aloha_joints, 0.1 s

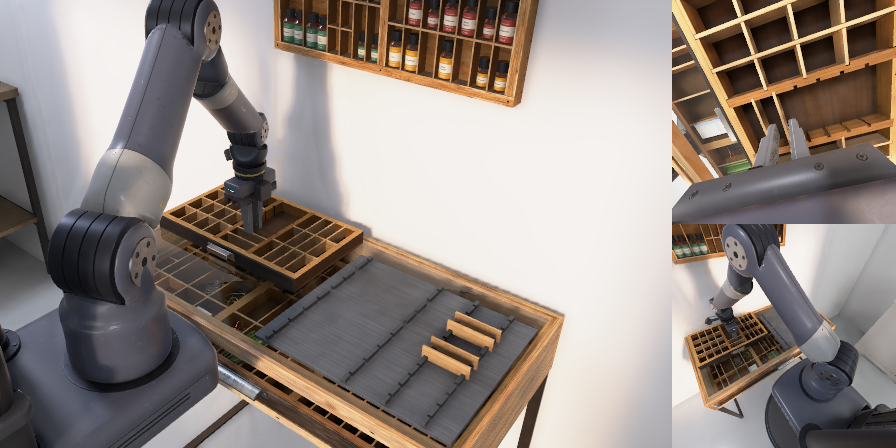R joints -21 55 78 0 47 -68, 532 185 54, 0 -1 -100, 100 -1 0, 17. Torso joints 506. Base. Camera -343 -670 780, 70 50 -51, 60 -80 3
[-0.374, 0.957, 1.364, -0.008, 0.817, -1.183, 0.15, 0.506, 0.000, 0.000, 0.000]

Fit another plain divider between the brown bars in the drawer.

[-0.336, 0.918, 1.411, -0.007, 0.812, -1.223, 0.15, 0.506, 0.000, 0.000, 0.000]
